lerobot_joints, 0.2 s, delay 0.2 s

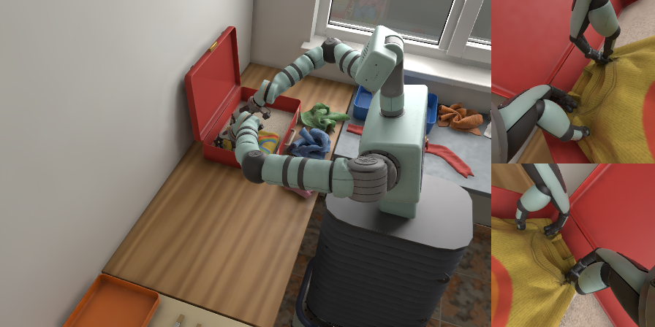R joints 82 66 -84 101 64 -51 71, 597 -205 48, 0 0 -100, 96 28 0, 0, tips 12 44 100, 17 45 104, 4 47 104. L joints 90 19 -80 71 64 -68 83, 605 -87 36, 0 0 -100, -94 35 0, 38, tips 13 -15 105, 18 -65 105, 3 -66 105. Torso joints 155. Base. Camera 145 1170 1171, 22 -71 -67, -94 -33 4
{"right_j1.pos": 82.3, "right_j2.pos": 66.0, "right_j3.pos": -84.3, "right_j4.pos": 101.2, "right_j5.pos": 64.0, "right_j6.pos": -50.5, "right_j7.pos": 70.9, "right_grip.pos": 0, "right_thumb_x.pos": 12.4, "right_thumb_y.pos": 43.6, "right_thumb_z.pos": 99.6, "right_index_x.pos": 16.9, "right_index_y.pos": 45.5, "right_index_z.pos": 104.2, "right_middle_x.pos": 3.8, "right_middle_y.pos": 46.8, "right_middle_z.pos": 104.3, "left_j1.pos": 90.0, "left_j2.pos": 18.8, "left_j3.pos": -80.4, "left_j4.pos": 70.9, "left_j5.pos": 64.3, "left_j6.pos": -68.0, "left_j7.pos": 82.9, "left_grip.pos": 47, "left_thumb_x.pos": 12.7, "left_thumb_y.pos": -14.6, "left_thumb_z.pos": 104.7, "left_index_x.pos": 17.6, "left_index_y.pos": -64.8, "left_index_z.pos": 105.2, "left_middle_x.pos": 3.4, "left_middle_y.pos": -65.6, "left_middle_z.pos": 105.0, "t1.pos": 155.4, "forward.pos": 0.0, "left.pos": 0.0, "turn_left.pos": 0.0}

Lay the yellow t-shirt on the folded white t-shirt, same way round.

{"right_j1.pos": 82.3, "right_j2.pos": 66.0, "right_j3.pos": -84.3, "right_j4.pos": 101.2, "right_j5.pos": 64.1, "right_j6.pos": -50.5, "right_j7.pos": 70.9, "right_grip.pos": 0, "right_thumb_x.pos": 16.4, "right_thumb_y.pos": 59.9, "right_thumb_z.pos": 89.9, "right_index_x.pos": 16.7, "right_index_y.pos": 28.7, "right_index_z.pos": 95.7, "right_middle_x.pos": 4.2, "right_middle_y.pos": 38.4, "right_middle_z.pos": 99.9, "left_j1.pos": 90.0, "left_j2.pos": 18.8, "left_j3.pos": -80.5, "left_j4.pos": 70.9, "left_j5.pos": 64.2, "left_j6.pos": -67.9, "left_j7.pos": 82.9, "left_grip.pos": 14, "left_thumb_x.pos": 13.5, "left_thumb_y.pos": -29.9, "left_thumb_z.pos": 102.0, "left_index_x.pos": 17.6, "left_index_y.pos": -52.6, "left_index_z.pos": 103.2, "left_middle_x.pos": 3.4, "left_middle_y.pos": -56.2, "left_middle_z.pos": 104.2, "t1.pos": 155.4, "forward.pos": 0.0, "left.pos": 0.1, "turn_left.pos": 0.0}
